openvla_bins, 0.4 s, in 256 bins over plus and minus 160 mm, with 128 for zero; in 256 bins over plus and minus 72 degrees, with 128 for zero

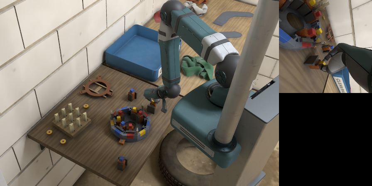R 70 40 1634, 16 38 91, -89 -34 30, 2, tips 15 34 124, 16 58 125, 7 43 72. Base. Camera 1214, 5 -73 -68

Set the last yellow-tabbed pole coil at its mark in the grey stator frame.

130 129 123 131 127 124 0 128 128 128 128 127 128 128 128 124 128 128 128
